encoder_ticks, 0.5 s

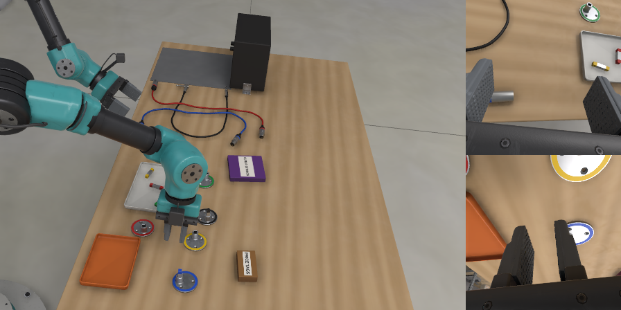R joints 0 46 82 -32 63 122, 710 -334 76, -9 -15 -98, 97 -23 -6, 25. L joints -14 28 129 8 -32 156, 604 141 135, 80 -32 -51, -34 -94 5, 94. Camera 637 -1131 949, 18 77 -62, 98 -16 9
2044,2573,2977,1679,2760,3440,25,1893,2368,3517,2135,1688,3828,94

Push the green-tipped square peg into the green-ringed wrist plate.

2038,2529,3005,1930,2649,3357,25,1893,2368,3517,2135,1688,3828,94
